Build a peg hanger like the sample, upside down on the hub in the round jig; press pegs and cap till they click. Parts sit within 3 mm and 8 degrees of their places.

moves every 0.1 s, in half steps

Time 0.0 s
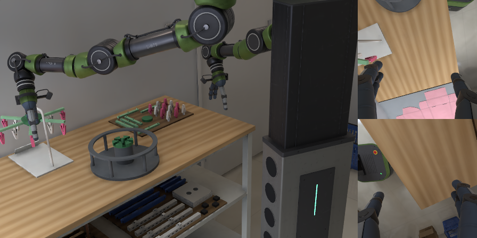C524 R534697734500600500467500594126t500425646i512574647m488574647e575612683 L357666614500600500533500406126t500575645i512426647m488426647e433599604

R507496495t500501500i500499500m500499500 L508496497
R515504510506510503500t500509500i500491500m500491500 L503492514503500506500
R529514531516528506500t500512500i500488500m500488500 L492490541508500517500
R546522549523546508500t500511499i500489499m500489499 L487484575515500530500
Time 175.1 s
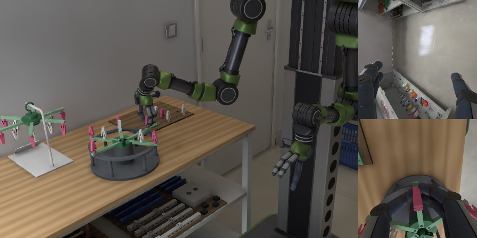C524 R452704698508599493568489427005t500488645i512510646m488510646e539675709 L578708575450571450551571549126t500575645i512426647m488426647e658676652

R502518502
R504522500
R504522500
R504522500
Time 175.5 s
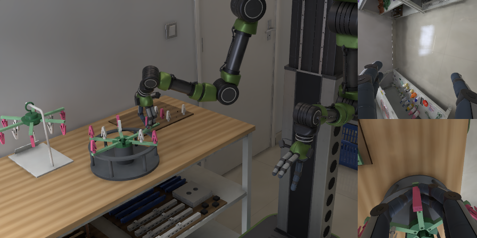C524 R452706698507599493568490427005t500488645i512510646m488510646e539675709 L578708575450571450550571549126t500575645i512426647m488426647e658676652

R502510502
R504502502
R504496502
R502494500
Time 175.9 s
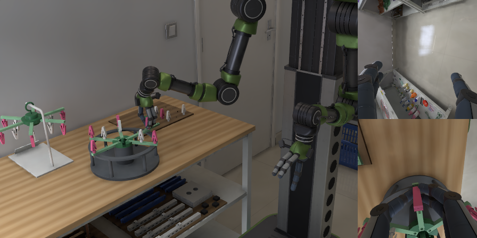C524 R452706698507599493568490427005t500488645i512510646m488510646e540675709 L578708575450571450551571549126t500575645i512426647m488426647e658676652

R502492500t500514494
hold
hold
hold
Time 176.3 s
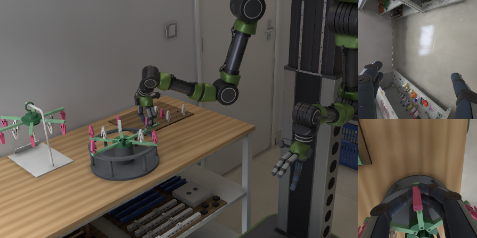C524 R452705698508599492568489427005t500488645i512510646m488510646e539675709 L578708575450571450551571549126t500575645i512426647m488426647e658676652

hold
hold
R504502502t500510495i500492497m500491496
R504504502t500504499i500497499m500497499
Rt500499500i500501500m500501500
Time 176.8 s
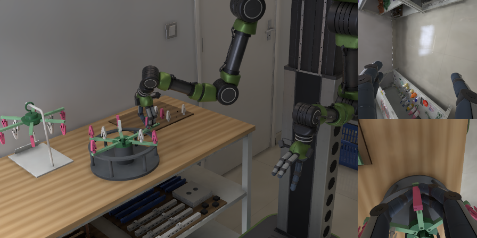C524 R452705698508599492568489427006t500487645i512510646m488510646e540675709 L578708575450571450551571549126t500575645i512426647m488426647e658676652

R502496502t500498500i500502500m500502500
R502476500t500497500i500503500m500503500
R502450500t500497500i500503500m500503500
R502420500i500503500m500503500
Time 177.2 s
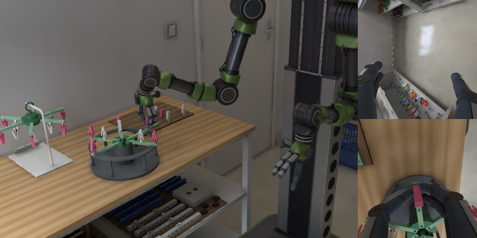C524 R452703698508599492568489427013t500484645i512514646m488514646e539675709 L578708575450571450551571549126t500575645i512426647m488426647e658676652

R501404508t500498500i500503500m500503500
R504412543m500503500
R504434585i500502500
R508470627
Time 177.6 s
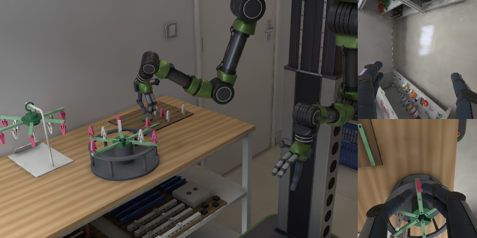C524 R452689703507599492568489427017t500482645i512516646m488517647e535673709 L578708575450571450551571549126t500575645i512426647m488426647e658676652

R507500653
R508524664t500499500
R508536668
R510544666
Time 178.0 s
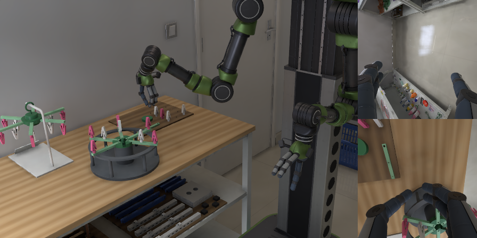C524 R453691727508599492568489427019t500481645i512517646m488517647e537674716 L578707575450571450551571549126t500575645i512426647m488426647e658676652

R510546666
R510550666502498502500
R510552666
R510554666
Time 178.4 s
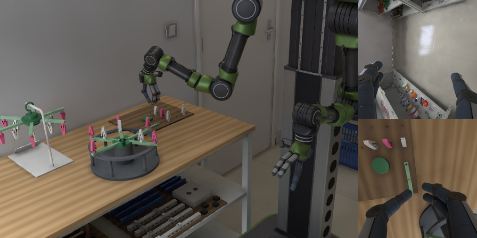C524 R454699753508599492568489428019t500481645i512517646m488517647e538675723 L578708575450571450551571549126t500575645i512426647m488426647e658676652

R510558666
R508560662
R507562653
R508564625
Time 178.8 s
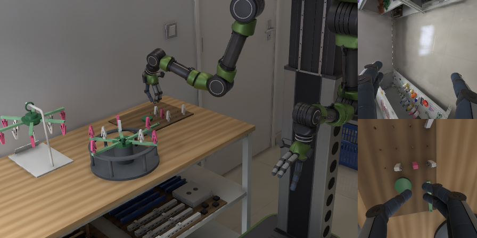C524 R455707776508599492568489428019t500481645i512517646m488518647e536673731 L578707575450571450551571549126t500575645i512426647m488426647e658676652

R507560593
R505544555
hold
hold
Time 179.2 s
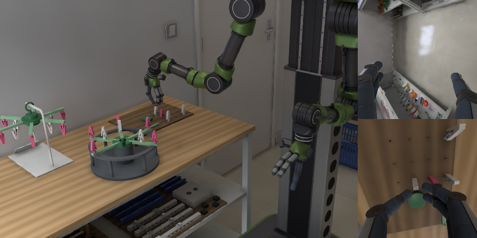C524 R456716791508599492568489428019t500481645i512517646m488518647e535672735 L578707575450571450551571549126t500575645i512426647m488426647e658676652

hold
hold
hold
hold
R502520498500498500500
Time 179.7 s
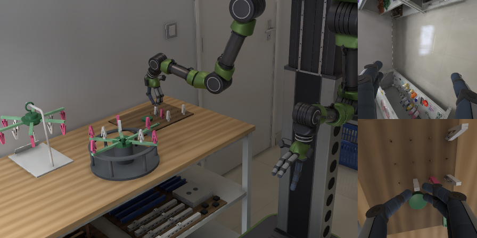C524 R456717791507599493568490428019t500481645i512517646m488518647e535672735 L578707575450571450551571549126t500575645i512426647m488426647e658676652

R502542496
R502560496
R502566496
R502558498
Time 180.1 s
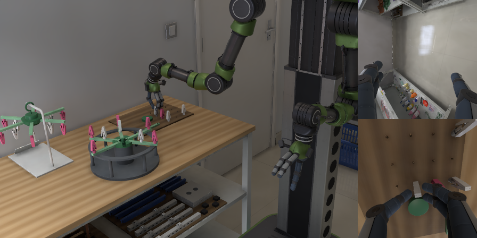C524 R456725791508599492569489428019t500481645i512517646m488518647e535672735 L578707575450571450551571549126t500575645i512426647m488426647e658676652

R502544498
R502526500
hold
hold
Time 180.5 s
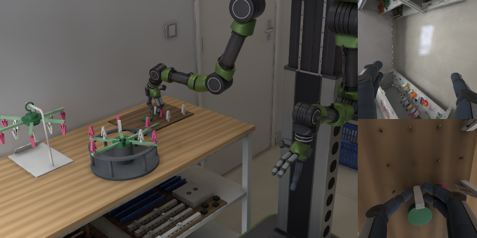C524 R455730790508599493569489428019t500481645i512517646m488518647e535672734 L578707575450571450551571549126t500575645i512426647m488426647e658676652

hold
hold
Rt500503500i500497500m500496500
Rt500504500i500496500m500495500
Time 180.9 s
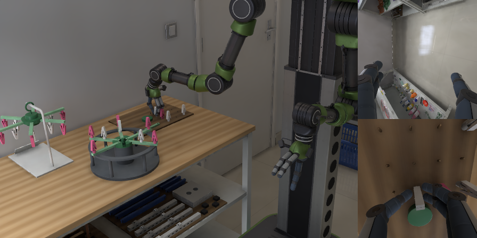C524 R456731790508599493569489428018t500482645i512517646m488517647e536672734 L578707575450571450551571549126t500575645i512426647m488426647e658676652

Rt500504500m500495500
Rt500504500i500496500m500495500
Rt500504500i500496500m500496500
Rt500502500i500499500m500499500
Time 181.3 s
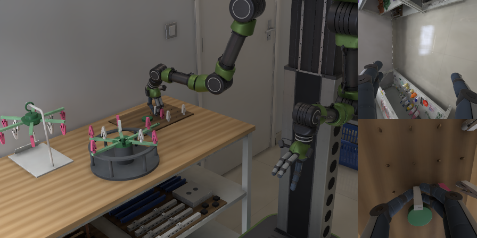C524 R456731790508599493569489428009t500486645i512513646m488512647e536672734 L578707575450571450551571549126t500575645i512426647m488426647e658676652

Rt500507497i500495498m500494497
R502494498t500514493i500489495m500488494
R502476498t500517491i500487494m500486493
R502452498t500515493m500487495
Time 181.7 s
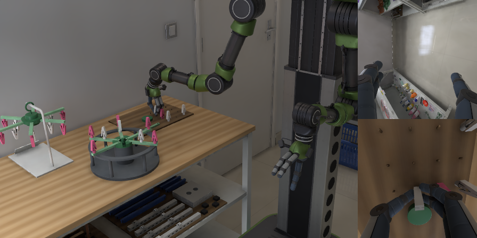C524 R456729790508599493569489428005t500489644i512512646m488510646e536672734 L578707575450571450551571549126t500575645i512426647m488426647e658676652

R503424494t500516492i500486494m500486494
R502404484t500517492i500485494m500485494
R495400449m500485493
R491406411
